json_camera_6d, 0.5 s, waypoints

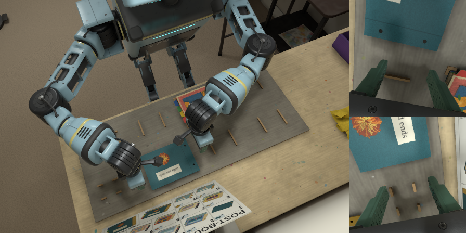R -127 207 892, 4 45 89, 39 82 -43, 64. L 84 89 940, 4 45 89, -38 -82 43, 64. Base. Camera 954, -4 -45 -89
{"right": {"position": [-0.127, 0.207, 0.892], "rotation": [0.922, -0.362, 0.138, 0.385, 0.816, -0.431], "gripper": 0.064}, "left": {"position": [0.084, 0.089, 0.940], "rotation": [-0.922, 0.361, -0.140, -0.385, -0.816, 0.432], "gripper": 0.064}, "base": [0.000, 0.000, 0.000]}

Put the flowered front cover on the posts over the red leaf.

{"right": {"position": [-0.112, 0.217, 0.925], "rotation": [0.916, -0.386, 0.109, 0.393, 0.812, -0.432], "gripper": 0.064}, "left": {"position": [0.072, 0.110, 0.971], "rotation": [-0.921, 0.346, -0.178, -0.389, -0.814, 0.432], "gripper": 0.064}, "base": [0.000, 0.000, 0.000]}
